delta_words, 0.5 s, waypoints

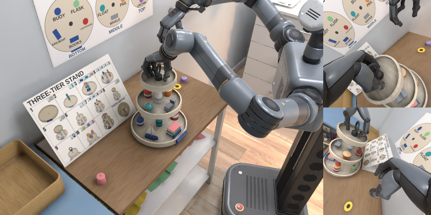R 41 666 1163, 0 100 1, -88 0 -47, 42, tips 17 18 124, 26 76 125, 6 76 125, -13 40 67. L -9 674 917, 1 100 -1, 73 -1 -68, 40, tips 17 -18 123, 26 -75 124, 6 -75 124, -15 -75 121. Base. Camera 970, 0 68 74, 100 0 0

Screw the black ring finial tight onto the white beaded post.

R left 1 open 1t500500500i500500500m500501500r500500500 L left 2 down 1 away 5 ccw 65 close 1t500500500i500500500m500500500r500500500
